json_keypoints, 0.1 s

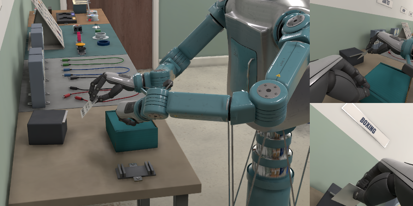R 641 -36 137, 75 -7 -66, 63 -24 74, 0, tips 15 42 124, 21 51 126, 4 54 125. L 548 132 120, -34 -62 -71, -84 54 -7, 0, tips 15 -41 124, 22 -51 125, 4 -49 124. Base. Camera 880 1497 724, -26 -90 -36, -96 28 0
{"right": {"points": [551.4, -27.6, 216.6, 634.8, -33.7, 130.0, 647.4, -38.4, 144.8], "thumb": [14.8, 41.6, 123.8], "index": [20.5, 51.3, 125.6], "middle": [3.6, 54.2, 125.0]}, "left": {"points": [589.2, 206.2, 205.8, 540.1, 137.7, 119.8, 556.8, 126.9, 121.1], "thumb": [14.8, -41.3, 123.6], "index": [21.7, -51.1, 125.3], "middle": [4.3, -49.2, 124.5]}, "base": [0.0, 0.0, 0.000]}

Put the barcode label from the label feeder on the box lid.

{"right": {"points": [495.4, -11.9, 212.3, 581.4, -15.0, 128.1, 593.8, -19.3, 143.3], "thumb": [16.0, 50.4, 121.0], "index": [20.5, 42.0, 121.4], "middle": [3.8, 51.1, 123.7]}, "left": {"points": [589.2, 206.2, 206.0, 540.2, 137.8, 120.0, 556.9, 127.0, 121.3], "thumb": [15.4, -43.9, 122.6], "index": [21.0, -48.9, 124.4], "middle": [4.4, -48.5, 123.7]}, "base": [0.2, 0.0, 0.000]}
